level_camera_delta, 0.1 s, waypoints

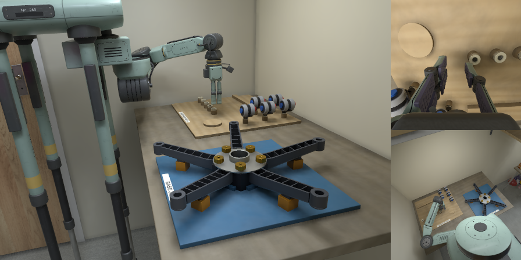R 71 323 1252, 0 100 -1, -16 1 99, 33. Base. Camera 419, -2 35 94, 100 6 0

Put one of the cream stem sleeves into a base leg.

R495509542501492500500 B499500500
